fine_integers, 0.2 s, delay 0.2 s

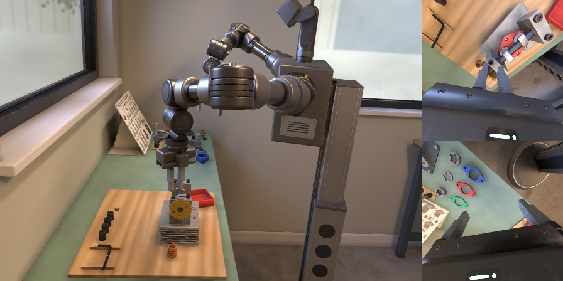R 446 -218 1146, 0 0 -100, -92 39 0, 110. L 390 455 1060, 0 0 -100, -68 -74 0, 21. Base. Camera 88 1431 1533, 19 -93 -30, -97 -22 6
44604,-21846,114554,-17264,26215,-9,11000,38978,45537,106037,29245,-11422,-2,2118,0,0,0

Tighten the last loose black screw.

44604,-21848,114561,-17265,26215,-10,11000,38198,45311,106452,31370,1420,14,2118,1,0,-3
